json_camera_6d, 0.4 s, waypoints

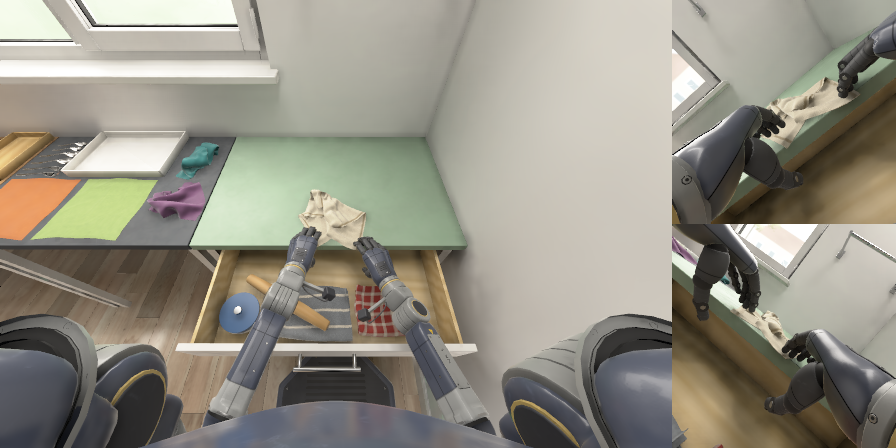R 81 105 717, -25 -6 97, -28 -95 -14, 75, tips 15 1 124, 21 92 125, 4 92 125, -13 93 122, -27 91 108. L -67 78 709, 11 7 99, -17 98 -5, 76, tips 15 -3 125, 21 -95 126, 4 -92 125, -13 -93 122, -27 -93 108. Base. Head 0 54. Camera 1426, 0 -58 -81
{"right": {"position": [0.081, 0.105, 0.717], "rotation": [-0.926, 0.305, -0.221, -0.280, -0.950, -0.136], "gripper": 0.075, "thumb": [0.015, 0.001, 0.124], "index": [0.021, 0.092, 0.125], "middle": [0.004, 0.092, 0.125], "ring": [-0.013, 0.093, 0.122], "little": [-0.027, 0.091, 0.108]}, "left": {"position": [-0.067, 0.078, 0.709], "rotation": [0.979, 0.165, -0.118, -0.172, 0.984, -0.050], "gripper": 0.076, "thumb": [0.015, -0.003, 0.125], "index": [0.021, -0.095, 0.126], "middle": [0.004, -0.092, 0.125], "ring": [-0.013, -0.093, 0.122], "little": [-0.027, -0.093, 0.108]}, "base": [0.000, 0.000, 0.000], "head": [0.000, 0.948]}

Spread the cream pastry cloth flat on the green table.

{"right": {"position": [0.081, 0.110, 0.722], "rotation": [-0.928, 0.303, -0.218, -0.285, -0.952, -0.108], "gripper": 0.061, "thumb": [0.015, 0.001, 0.124], "index": [0.020, 0.084, 0.125], "middle": [0.004, 0.087, 0.125], "ring": [-0.012, 0.093, 0.122], "little": [-0.028, 0.094, 0.107]}, "left": {"position": [-0.068, 0.079, 0.710], "rotation": [0.979, 0.165, -0.119, -0.172, 0.984, -0.051], "gripper": 0.074, "thumb": [0.015, -0.001, 0.125], "index": [0.021, -0.092, 0.125], "middle": [0.004, -0.093, 0.125], "ring": [-0.013, -0.093, 0.122], "little": [-0.028, -0.094, 0.108]}, "base": [0.000, 0.000, 0.000], "head": [0.000, 0.948]}
